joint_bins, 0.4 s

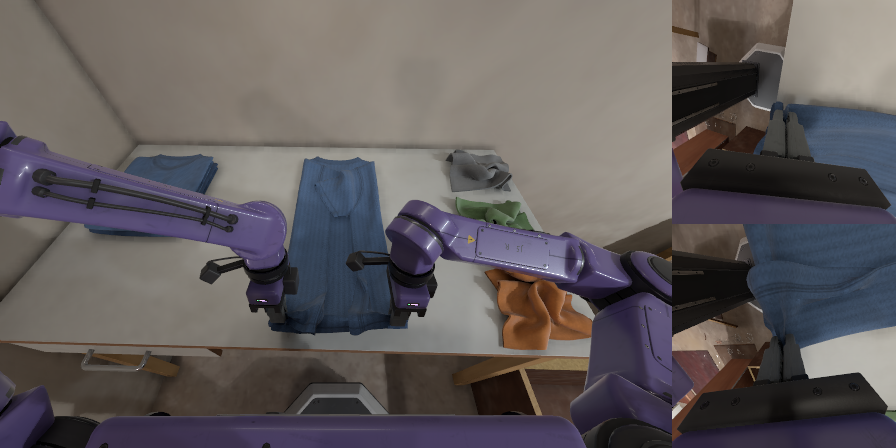R joints 73 48 108 135 54 128 -46, 285 -118 901, -25 0 -97, 97 -3 -25, 8. L joints 148 25 40 133 -21 -65 -12, 291 111 902, -24 0 -97, 97 -3 -24, 7. Torso joints 678. Base. Head 0 52. Camera 126 0 1388, 62 0 -78, 0 -100 0

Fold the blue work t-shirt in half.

143 121 142 114 156 151 118 20 136 138 138 113 175 78 132 21 128 128 128 128 128 128
